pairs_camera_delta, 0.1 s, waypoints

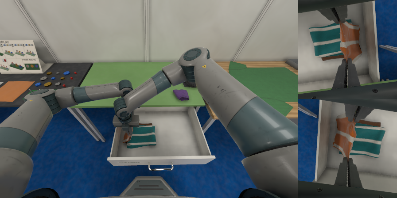R -116 209 678, 0 66 75, 100 -1 1, 4. L -119 116 761, 0 66 75, -100 1 -1, 4. Base. Head 0 48. Camera 1465, 0 -67 -75

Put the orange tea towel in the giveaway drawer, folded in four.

R: position x=+25 y=+6 z=+7 rotation rx=-0.3 ry=-0.5 rz=-0.2 grip=+2 | L: position x=+27 y=+6 z=+8 rotation rx=+0.2 ry=-0.4 rz=+0.2 grip=-4 | base forward=+0 left=+0 turn_left=+0.0 | head pan=+0.2 tilt=+0.0
